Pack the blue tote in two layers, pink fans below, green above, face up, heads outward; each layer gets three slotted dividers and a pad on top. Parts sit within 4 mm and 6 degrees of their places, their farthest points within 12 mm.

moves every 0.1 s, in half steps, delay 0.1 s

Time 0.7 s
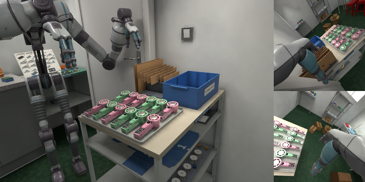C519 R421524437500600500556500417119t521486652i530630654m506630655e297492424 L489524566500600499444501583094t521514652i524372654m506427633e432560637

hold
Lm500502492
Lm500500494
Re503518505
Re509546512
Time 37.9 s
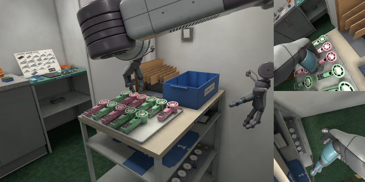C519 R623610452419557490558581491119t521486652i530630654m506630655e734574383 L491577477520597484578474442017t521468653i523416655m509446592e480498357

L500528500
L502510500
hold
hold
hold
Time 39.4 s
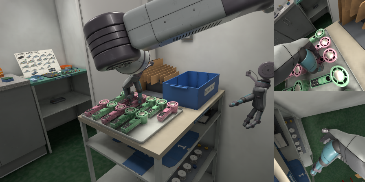C519 R623610452419557490558581491119t521486652i530630654m506630655e733574383 L490593477518597485579477443017t521468653i523416655m509446592e482505358

Lt500495500i500505500
Li500506500
Lt500496500i500506500
Lt501497499i501504499
Lt501490498i502510497m500500497
Lt502484495i503516494m500501496
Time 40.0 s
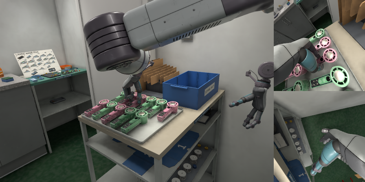C519 R623610452419557490558581491119t521486652i530630654m506630655e734574383 L490593477518597485579477443012t521465653i523420656m509446592e482505358

Lt501483495i502517494m500500496
L500496500t501482495i502518495m500500496
L500480500t501483496m500500496
L500458500m500500496
L502432501m500500496
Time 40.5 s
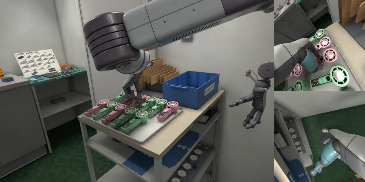C519 R623610452419557490558581491119t521486652i530630654m506630655e734574383 L490591477518597485579477443009t521463653i523420655m509446586e482504358

L509414504e491464496
L525404509500502498500i503519494m500500496e491460506
L544404512499502496500e494466516
L566418519497500495500e497476530
L580432526497500495500m500498499e502484545
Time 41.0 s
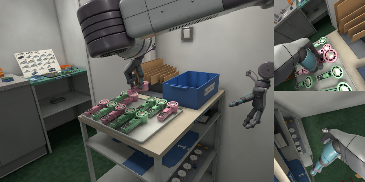C519 R623610452419557490558581491119t521486652i530630654m506630655e734574383 L495569479519597485578476442009t521463653i523420655m509446580e480496358

L594448531497500495500e507492554
L602462531499500494500e510500561
L606476532499500494500e514506567
L604484533499502494500e517508570
L604488533497502495500e521510573
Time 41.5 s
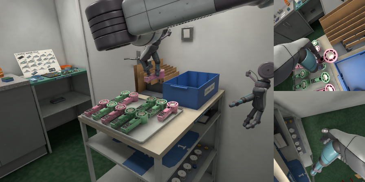C519 R623610452419557490558581491119t521486652i530630654m506630655e734574383 L521556486523596484577472443010t521463653i523420655m509444579e482494373

L606496532496500493500e526514574
L609498534498500492500e530514575
L608500532499500494500e534516574
L606500532499500494500e537516576
L606500532499502494500e540516575
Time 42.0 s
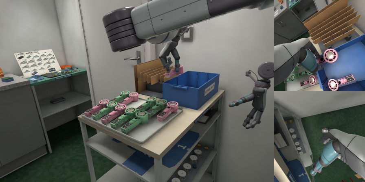C519 R623610452419557490558581491119t521486652i530630654m506630655e733574383 L550555495528594482575467443010t521463653i523420655m509444579e489498393

L606502532498502492500e545518576
L606500532498500492500e551516574
L606504532499500494500e554518573
L604504533501500494500e558518571
L600508530501500494500e557518565
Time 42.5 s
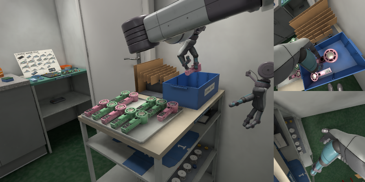C519 R623610452419557490558581491119t521486652i530630654m506630655e733574383 L579555503533592480573461443010t521463653i523420655m509444579e502502414

L588510526499500496500
L564516520499500496500
L540520513
L517514504
hold
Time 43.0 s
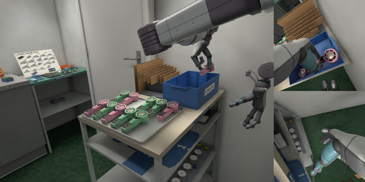C519 R623610452419557490558581491119t521486652i530630654m506630655e734574383 L600559510536591479571458444010t521463653i523420655m509444579e515507427

hold
L500500500
hold
hold
L502518500501498498500
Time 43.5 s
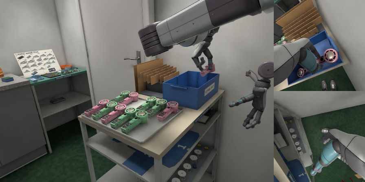C519 R623610452419557490558581491119t521486652i530630654m506630655e734574383 L600560510537591479571458444010t521463653i523420655m509444579e515508427

L503540497501496496500
L503564497501496496500e505534486
L502578500e507534488
L502588500t503484496m500500499e511538487
L502588500e514540489
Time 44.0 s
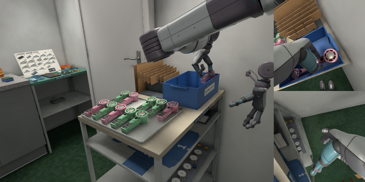C519 R623610452419557490558581491119t521486652i530630654m506630655e733574383 L601572510539590480572457445010t521463653i523420655m509444579e516514424

L502570500e512532491
L500554500e509524494
L500536500
L501524498
L501512498
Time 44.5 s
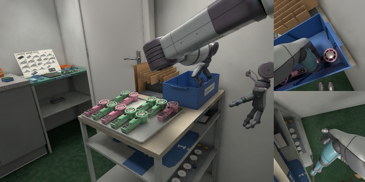C519 R623610452419557490558581491119t521486652i530630654m506630655e734574383 L602590510539590480571457445010t522463653i523420655m509444578e519522422

hold
hold
Lt501488497i502514496
L500500500t500496499i500505499
Lt500501500i500499500
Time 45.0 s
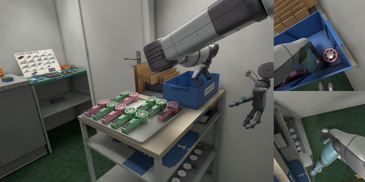C519 R623610452419557490558581491119t521486652i530630654m506630655e734574383 L602592509539590481572457445010t522463653i523420655m509444578e519523422

hold
Lt500501500
Li500500499
Lt501503500i500498500
Lt501504500i500496500
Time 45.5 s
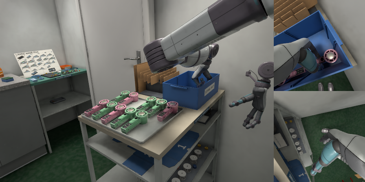C519 R623610452419557490558581491119t521486652i530630654m506630655e734574383 L602592510539590481572457445014t521465653i523418655m509444578e519523422

hold
Lt500501500m500500502
L498500499i499500500m500501507
L486498491497500497500t499499500
L473496482494500493500i500501500m499500507
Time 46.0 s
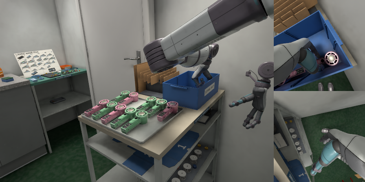C519 R623610452419557490558581491119t521486652i530630654m506630655e734574383 L602592509539590481572457445019t522469653i523414655m509445581e519523421

L464496478491500490500m500500503
L465496475491500488500m500500503
L476496477494500491500m500500503
L489498480497502495500e483496481
L503498485497502497500m500500503e492496492
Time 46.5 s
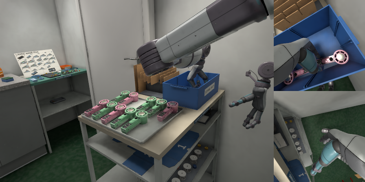C519 R623610452419557490558581491119t521486652i530630654m506630655e734574383 L594591503546585475568448448017t521468653i523415655m509445588e512524414

L509500487m500500503e498498499
hold
L502498500
L497482503m500500501
L495466503
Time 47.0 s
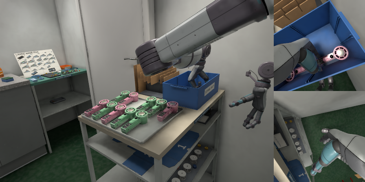C519 R623610452419557490558581491119t521486652i530630654m506630655e734574383 L595590501547584474567446448017t521468653i523415655m509446592e511523413

L495446505
L490430502
L470418497500500502500e472456496
L444418489501500504500e458448481
L420432482501500504500e452454462
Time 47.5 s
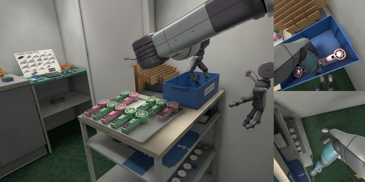C519 R623610452419557490558581491119t521486652i530630654m506630655e734574383 L592575501547585474567447448017t521468653i523415655m509446593e508516413

L402454476501502504500e448462445
L393470474501502506500e448466436
L391480475501500506500e451470433
L389486475501500506500e457474432
L389490475501502506500e461476431
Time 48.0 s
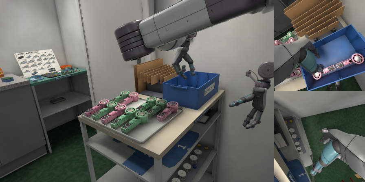C519 R623610452419557490558581491119t521486652i530630654m506630655e734574383 L566563495542587476569452447017t521468653i523415655m509446593e494506399

L389494475502500508500e465478432
L389500475502500508500e468480434
L389498475504500507500e472480433
L389498473504500507500e476482434
L389498475501502506500e479482437
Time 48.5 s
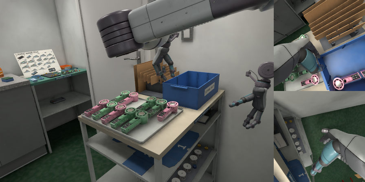C519 R623610452419557490558581491119t521486652i530630654m506630655e734574383 L535562488537590478572457445017t521468653i523415655m509446593e485500380

L389500475501502506500e482482443
L389500475504500507500e485484444
L389498475504500507500e487484446
L391500473502500508500e490486451
L389498473502500508500e491486455
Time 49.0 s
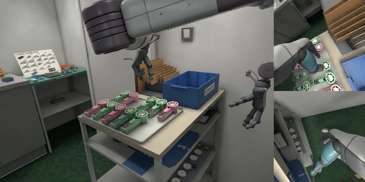C519 R623610452419557490558581491119t521486652i530630654m506630655e734574383 L505562482531593480574463444017t521468653i523415655m509446593e480495364

L389502473504500507500e494488456
L391504475504500507500e495490460
L389502475504500507500e496490466
L389508475502500508500e497494472
L391512475504500507500e498496476
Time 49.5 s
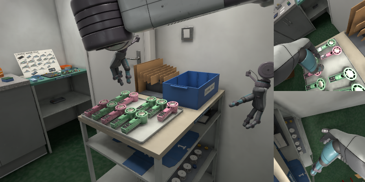C519 R623610452419557490558581491119t521486652i530630654m506630655e734574383 L474562475525595482576469443017t521468653i523415655m509446593e478492353

L393518474504500507500e499500480
L393530474504500507500e501504485
L400544479504502507500e501510494
L420560482
L441572487501500504500
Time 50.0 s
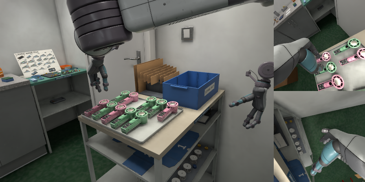C519 R623610452419557490558581491119t521486652i530630654m506630655e734574383 L445569468520597484577474441017t521468653i523415655m509446593e478492349

L468566493
L489552498501500504500
L500532500
L502510501
hold
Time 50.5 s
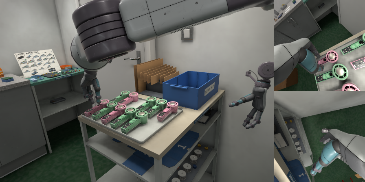C519 R623610452419557490558581491119t521486652i530630654m506630655e733574383 L436583466518597484577476441017t521468653i523415655m509446593e480498351

hold
hold
hold
L500518502
L499538502
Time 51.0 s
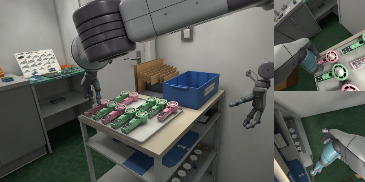C519 R623610452419557490558581491119t521486652i530630654m506630655e734574383 L436584467517597484577477441017t521468653i523415655m509446593e480498351

L500546502
L499538502502498500500
L500522500
L500510498
Le499492502
